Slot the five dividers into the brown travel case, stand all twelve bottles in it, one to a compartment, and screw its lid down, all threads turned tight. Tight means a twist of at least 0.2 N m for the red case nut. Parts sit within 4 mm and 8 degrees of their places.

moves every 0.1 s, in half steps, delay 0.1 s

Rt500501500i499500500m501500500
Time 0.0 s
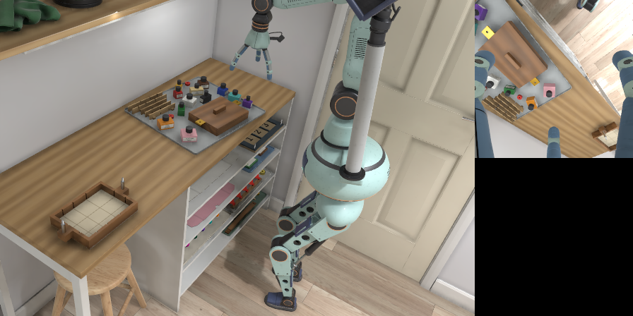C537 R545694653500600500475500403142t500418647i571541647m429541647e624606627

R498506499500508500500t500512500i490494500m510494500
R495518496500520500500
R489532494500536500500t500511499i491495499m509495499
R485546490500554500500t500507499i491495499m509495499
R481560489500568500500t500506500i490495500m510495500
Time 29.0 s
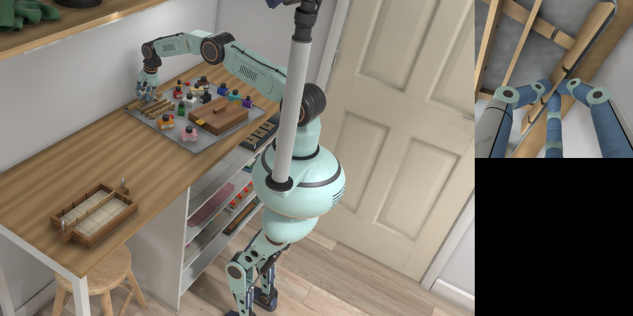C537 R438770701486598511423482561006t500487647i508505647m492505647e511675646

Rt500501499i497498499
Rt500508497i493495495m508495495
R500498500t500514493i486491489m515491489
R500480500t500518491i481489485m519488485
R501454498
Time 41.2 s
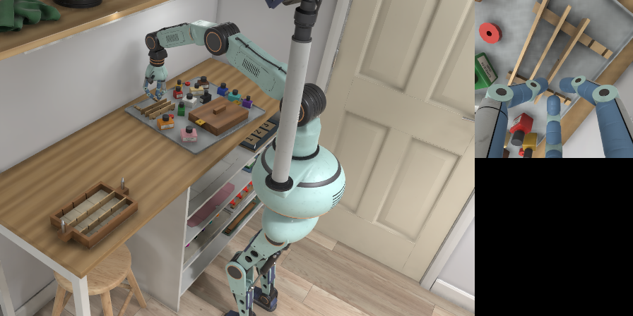C537 R450761696500600500422500563017t500483646i514508646m486508647e513665646

hold
R498506499
R500516500
R500526500
R500530500
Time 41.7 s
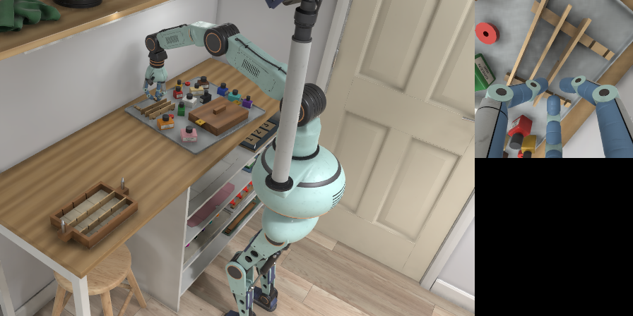C537 R450765696500600500422500563017t500483646i514508646m486508647e513667646

R500530500t500505500i496498500m505498500
R500526500
R500518500t500505500i496498500m505498500
Rt500505500i496497500m505497500
Rt500501500i496497500m505497500
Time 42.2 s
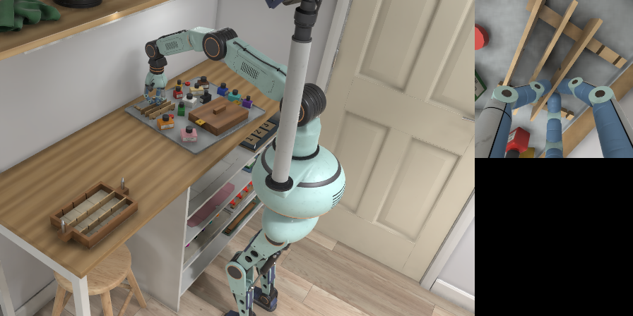C537 R450770696500600500422500563008t500488647i510506647m490506647e512671646

R500500500t500499500i500499500m505496500
Rt500503498i497498498m503497498
Rt500511495i491494494m509494493
Rt500517492i483490489m516490487
R500494500t500518490i481489487m519488485
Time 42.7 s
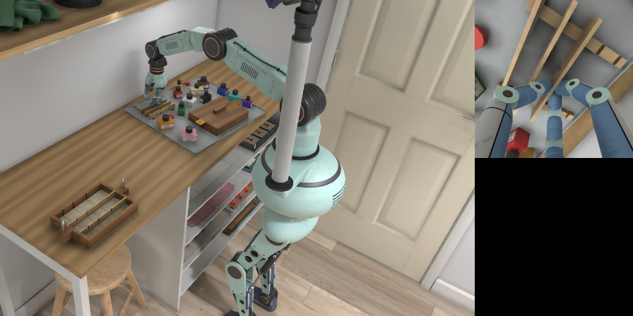C537 R450770696500600500422500563001t500490647i507505645m495505646e512671646

R500480500t500517491m517488487
R500466500
R500454500
R501452498
R501462498
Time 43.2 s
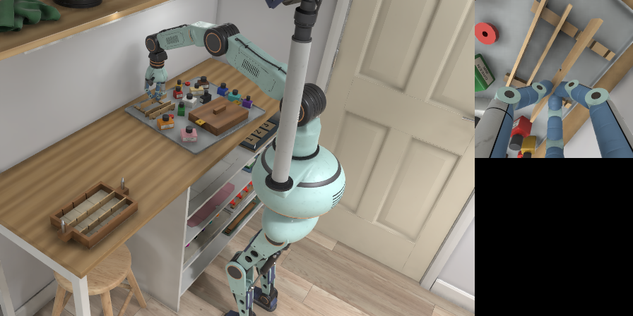C537 R450761695500600500422499563000t500490646i506505645m495505646e513664645

R500478500
R500492500
hold
hold
B498500500
B492500500
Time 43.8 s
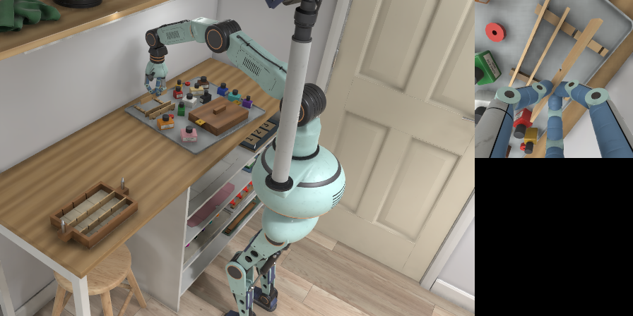C537 R450758695500600500422500563000t500490646i506505645m495505646e514663645

B488500500
B490500500
B496503500
B500510500
B501518500
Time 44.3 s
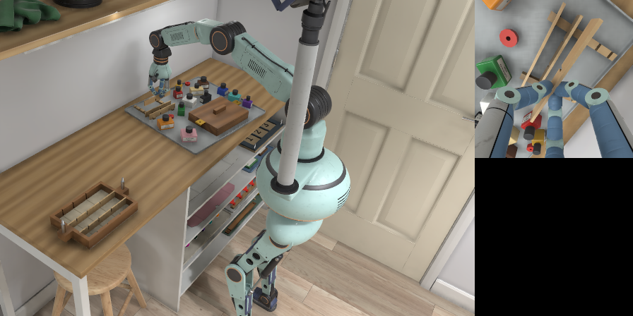C537 R453757692499600500422499563000t500490646i506505645m495505646e516663641

R497500497 B501525500
B500527501
B499525501
B500520500
B500511500
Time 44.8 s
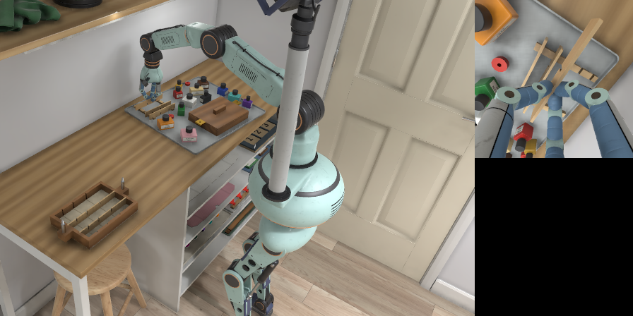C537 R445758681500600500422500562000t500490646i506505645m495505646e509663631

hold
hold
hold
hold
hold
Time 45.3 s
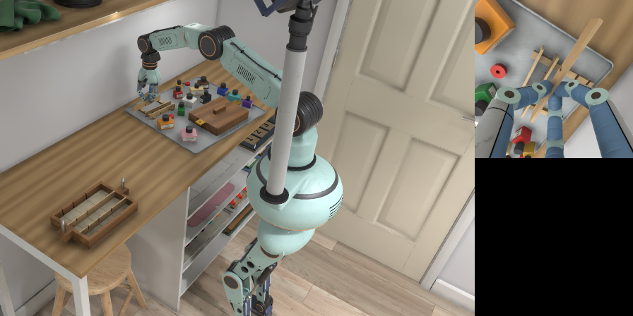C537 R445758680500600500422500562000t500490646i506505645m495505646e508663630

hold
hold
R500478496
R497458486500504500500
R495448457500510500500
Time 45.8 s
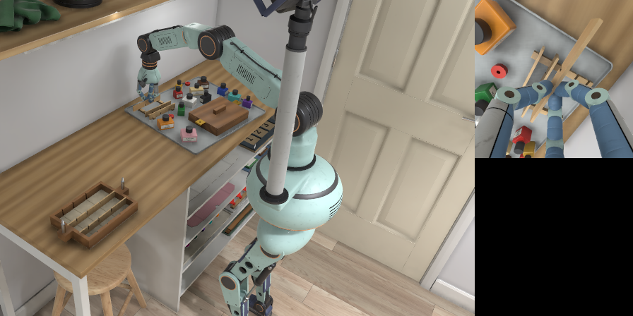C537 R444754679500600500422499563000t500490646i506505645m495505646e509659629

R491450426498518499500
R486462401499524497500
R483480385499528497500
R481492373498530499500
R481496369498532499500
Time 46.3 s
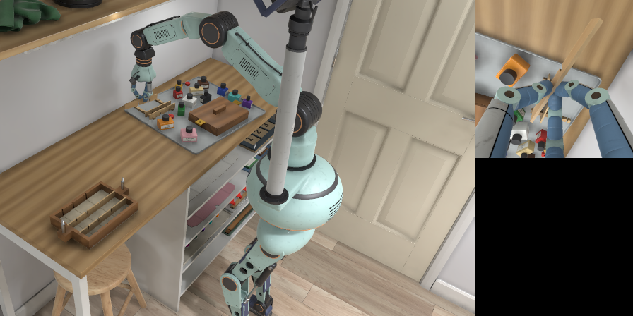C537 R441745655500600500437500577000t500490646i506505645m495505646e508642614

R481500367499532497500
R481500367499532497500
R481500369496532499500
R481500369496532499500
R482502365499534497500
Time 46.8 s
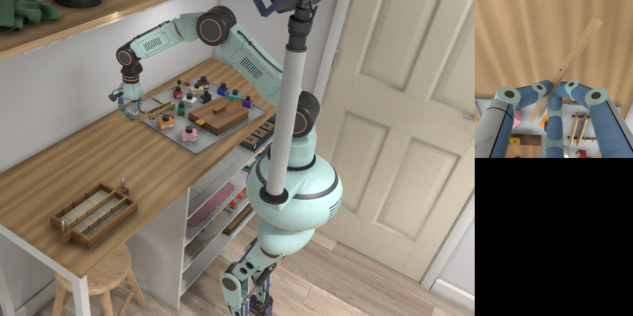C537 R436745618502600499463502593000t500490646i506505645m495505646e505635596

R480500364498534499500
R481500369498532499500
R481500369499532497500
R481500367499532497500
R482500365498532499500
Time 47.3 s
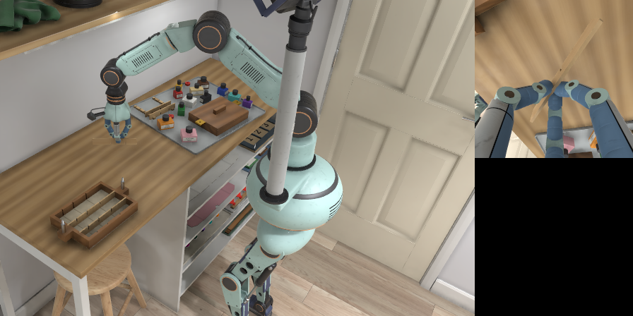C537 R431745581503600498494502600000t500490646i506505645m495505646e502636578

R483500368498532499500
R481500369499532497500
R479500366499532497500
R481500367498532499500
R482500370498532499500
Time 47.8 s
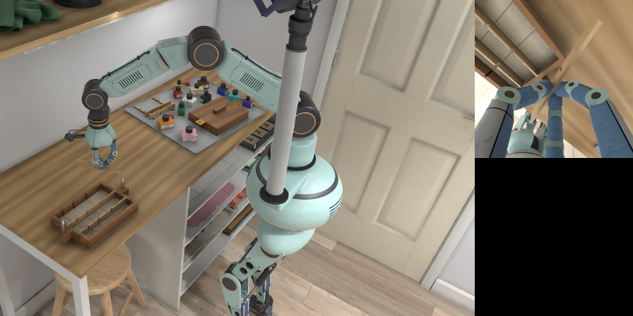C537 R426745544505600497524502597000t500490646i506505645m495505646e499643560

R482500372499532497500
R484506383499528497500
R487516403500524500500
R489532426500520500500
R492548446498514499500
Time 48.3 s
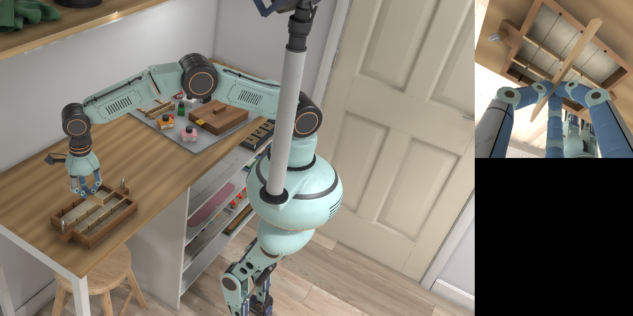C537 R422747513505600496549501587000t500490646i506505645m495505646e495658545

R495552473
R497544490
R498522499
hold
R500500500
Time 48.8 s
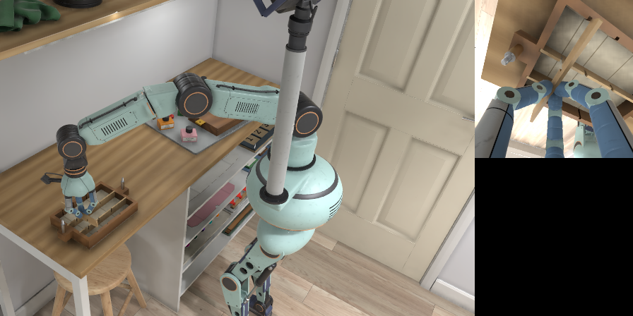C537 R421757508506600495553501585000t500490646i506505645m495505646e493666543

hold
hold
R499504502499500502500
R501510503499502504500
R502512501497502503500
R502510501497500503500
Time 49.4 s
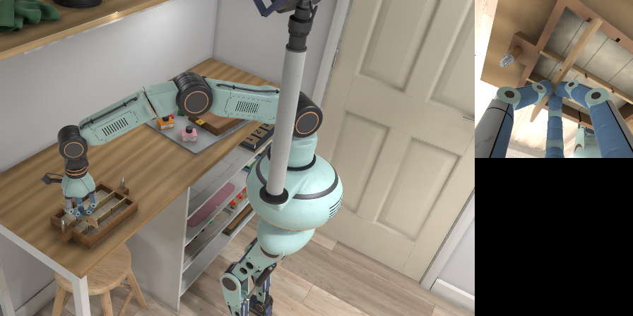C537 R421759508504600494553503585000t500490646i506505645m495505646e494664543

R502510501
R500506500
R499504497
R499502497500498500500
R499502497500496500500
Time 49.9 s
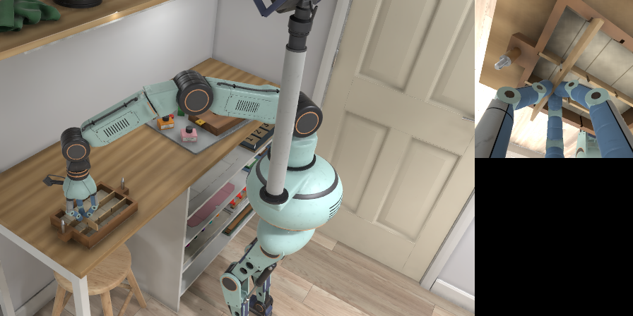C537 R421761508503600493553504585000t500490646i506505645m495505646e494664543

R497502497
R497502497500498500500
R498502499
R499504502499502502500
R497504501501506503500
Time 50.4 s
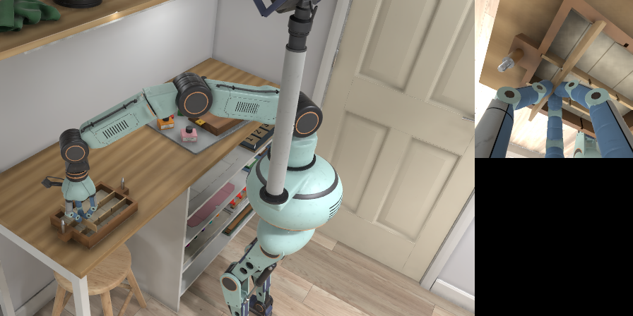C537 R421761507503600493551504586000t500490646i506505645m495505646e493665543

R500504500503504503500
R502504501503500503500
R501502503501500503500
R503500503501500503500
R503500503501500503500
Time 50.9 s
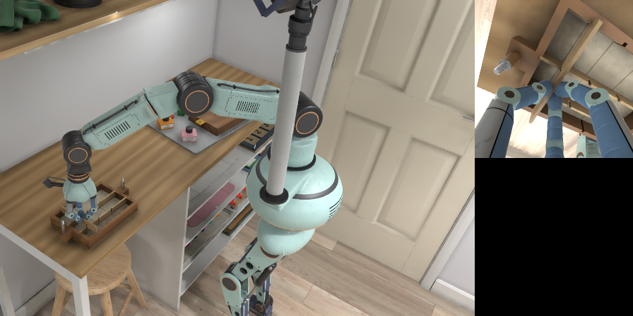C537 R421762508500600495553504585000t500490646i506505645m495505646e494663542

R503502503501500503500
hold
hold
R498500499
R499500497
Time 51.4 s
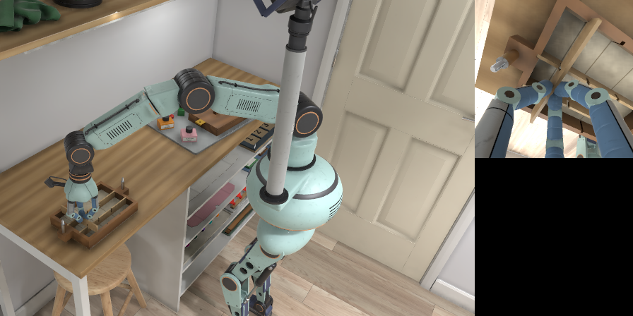C537 R421762508498600495553505585000t500490647i506505645m495505646e494662542

hold
hold
hold
R498504499
R500508500
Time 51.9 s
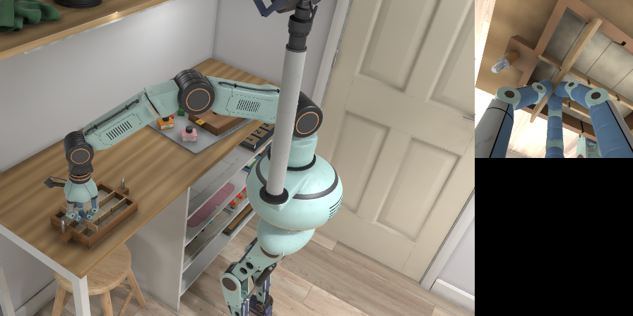C537 R421762508499600495553505585000t500490646i506505645m495505646e494663542

R500510500
R500512500
R498512499
R497512501
R500512500
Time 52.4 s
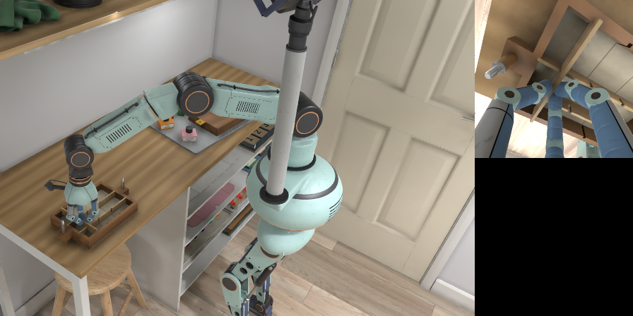C537 R421765508499600496553505585000t500490647i506505645m495505646e494665542

R500510500
R499510502
R500510500t500515491i484489488
R500506500t500508496i492495495m508494495
R500502500t500499500i501500500m499500500
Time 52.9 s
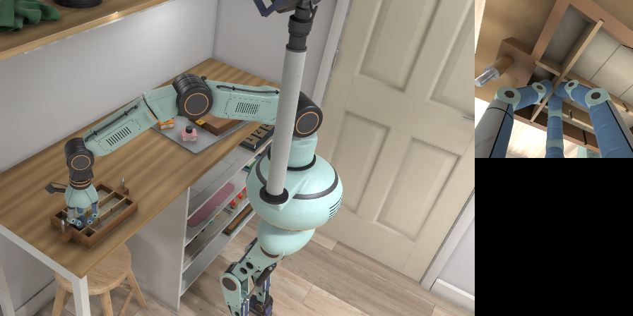C537 R421767508498600495553505585000t500490646i506505645m495505646e494666542

Rt500498500i502501500m498501500
Rt500496500i504502500m496502500
Rt500496500
R500502500
Rt500499500i504501501m496502501
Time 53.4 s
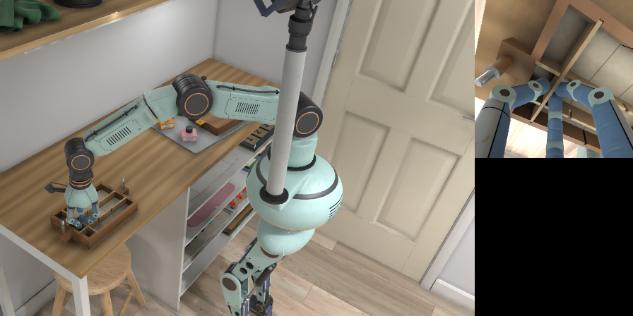C537 R421767508498600496553505585007t500485647i507506644m493506645e494666542

R500490504
R502470511500498500500i505501502m496502501
R505456532500492500500t500499500i505502502m494502501
R511454562502486501500m496501501
R517464592502480501500
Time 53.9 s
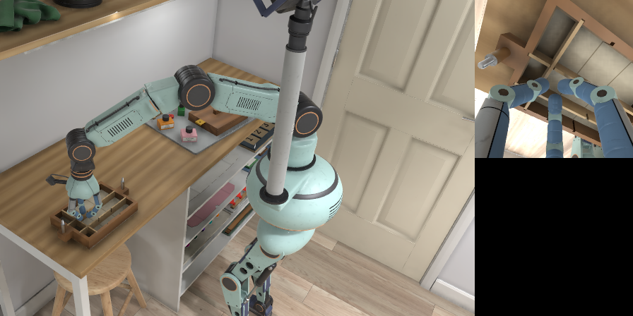C537 R422759515498600496548505588015t500484647i513508646m487509646e495656546

R518478611502474501500
R521490621502472501500i501500500
R523496628503470499500
R523500628503470499500
R522500630503470499500
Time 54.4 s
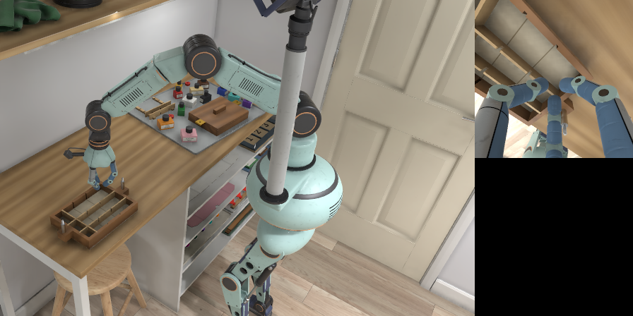C537 R428756548498600496523504597017t500484647i514508646m486509647e498642564

R522500630503470499500
R522500630502470501500
R522500630502468501500
R524500631503468499500
R523500628503470499500
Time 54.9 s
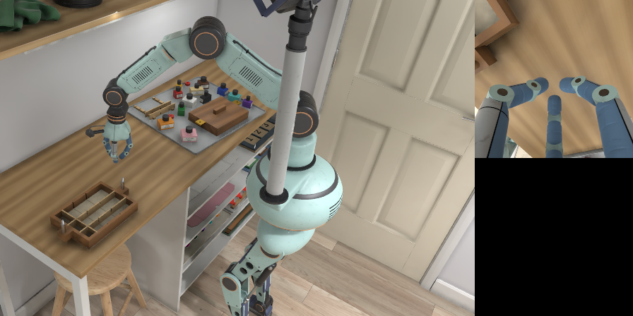C537 R434756584499600497494503600017t500484647i514508646m486509647e501637583

R522498630503470499500
R523500628503470499500
R522500630504470501500
R521500632504470501500
R523500628503470499500
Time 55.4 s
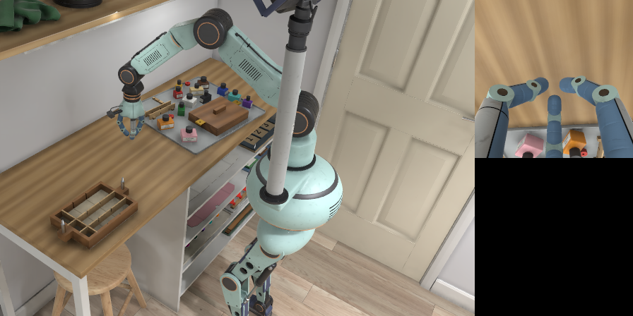C537 R440756620499600498466501594017t500484647i514508646m486509647e505638601

R525500629503470499500
R523500628503470499500
R524500631503470499500
R522500630502470501500
R522500630502470501500
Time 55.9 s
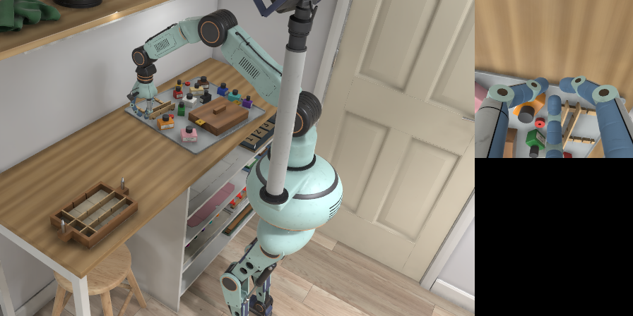C537 R446756656500600499440501580017t500484647i514508646m486509647e509646618

R525500629503468499500
R521502617503472499500
R518506601503478499500
R513518569502484501500
R507528539502490501500
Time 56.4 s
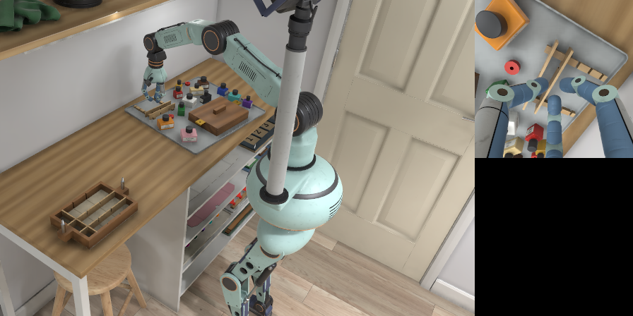C537 R451758685500600499423501564017t500484647i514508646m486509647e512661633

R501524515
hold
R500502500502500501500
hold
hold
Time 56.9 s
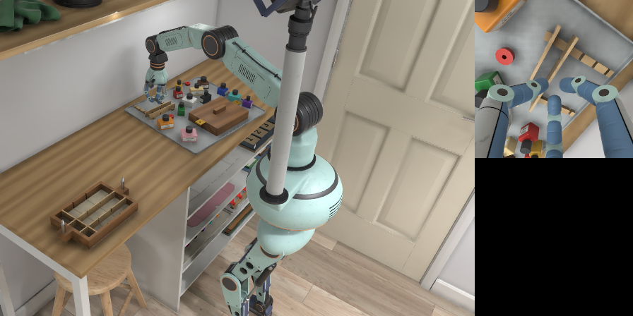C537 R452761687500600500422500562017t500484647i514508646m486509647e511663634

R500508500
R498520499
R498528499
R498530499t500502500i499499500m501499500
R500528500t500506500i496497500m504497500
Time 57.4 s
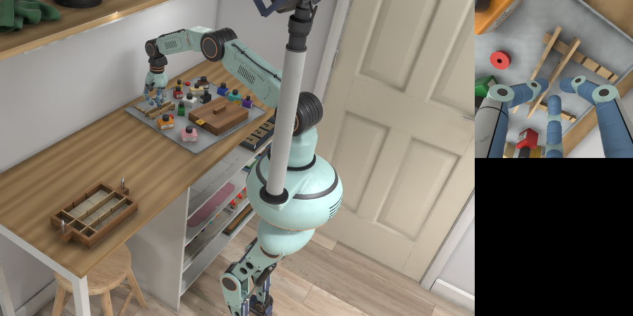C537 R451766687500600500422500562016t500484647i514508646m486509647e511667634

R500526500
R500516500t500506500i496498500m505497500
R500508500t500502500m505497500
Rt500500499i501500500m505496500
Rt500500499i501500500m505496499
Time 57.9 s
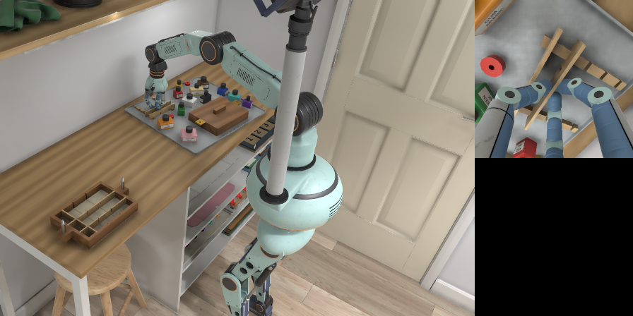C537 R451770687500600500422500562006t500488648i510507647m492506648e510669635

Rt500507497i495496497m505496496
Rt500513494i487492492m512492491
Rt500518491i481489488m517488486
R500486500t500518490i482489488m517487486
R500464500i483489488
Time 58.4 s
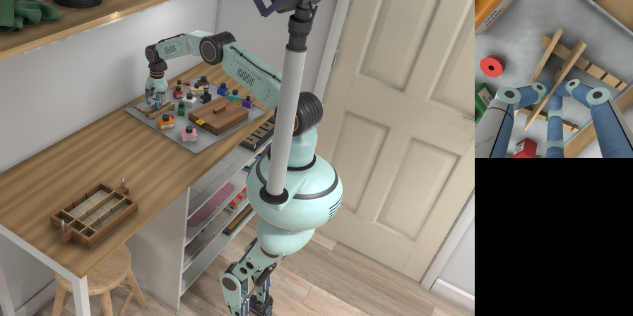C537 R451769687500600500422500562000t500490647i507505645m496505646e510669635

R500438494500498500500m516488487
R500416483500496500500
R495414462500490500500
R490426436501482498500
R485446409499474497500
